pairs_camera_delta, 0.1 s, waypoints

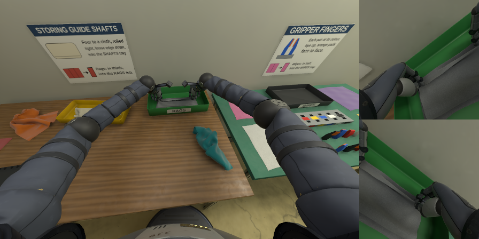R 82 -141 791, -8 65 76, -18 -76 63, 0, tips 18 48 122, 23 59 126, 4 52 124, -13 52 122, -29 54 109. L -128 -126 774, 7 63 77, 5 77 -63, 0, tips 15 -58 117, 23 -49 124, 3 -52 125, -12 -51 122, -27 -51 110. Base. Head 0 48. Camera 1366, 0 -67 -74

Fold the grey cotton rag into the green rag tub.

R: position x=+0 y=-2 z=+4 rotation rx=-0.4 ry=+0.1 rz=-0.1 grip=+15 thumb thumb_x=-3 thumb_y=-17 thumb_z=+3 index index_x=-2 index_y=+2 index_z=-1 middle middle_x=+0 middle_y=+10 middle_z=+2 ring ring_x=+0 ring_y=+9 ring_z=+1 little little_x=+1 little_y=+8 little_z=+0 | L: position x=-1 y=-2 z=+4 rotation rx=-0.5 ry=-0.1 rz=+0.0 grip=+13 thumb thumb_x=+0 thumb_y=+27 thumb_z=+8 index index_x=-1 index_y=-11 index_z=+1 middle middle_x=+1 middle_y=-9 middle_z=+1 ring ring_x=+0 ring_y=-9 ring_z=+1 little little_x=-1 little_y=-10 little_z=+0 | base forward=+1 left=+0 turn_left=+0.0 | head pan=+0.6 tilt=-0.3
